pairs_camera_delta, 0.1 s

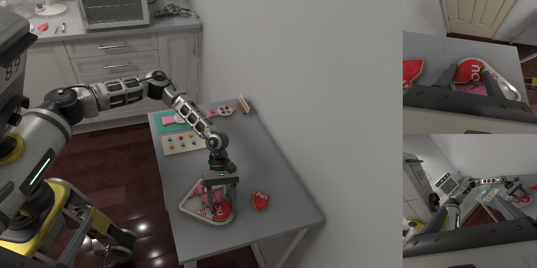R -224 108 374, 17 -55 82, 88 46 13, 110. L 68 232 834, 9 100 3, -99 9 -12, 63. Base. Camera 790, 3 -70 -71

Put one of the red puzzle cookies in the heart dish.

R: position x=+0 y=+0 z=+0 | L: position x=+0 y=+0 z=+0 grip=+15 | base forward=+0 left=+0 turn_left=+0.0
